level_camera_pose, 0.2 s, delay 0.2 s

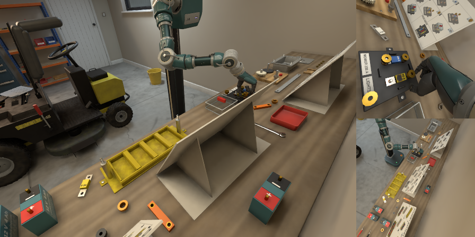R 333 435 798, 0 100 0, 100 0 -6, 19, tips 15 23 124, 15 70 125, 6 43 74, -10 40 66, -22 39 60. Base. Camera 488, -5 58 81, 100 8 0
R583609449500600500600500494019t500500500i500500500m500500500r500500500l500500500 B500500500

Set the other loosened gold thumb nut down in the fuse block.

R585609453500600500600500494019t500501500
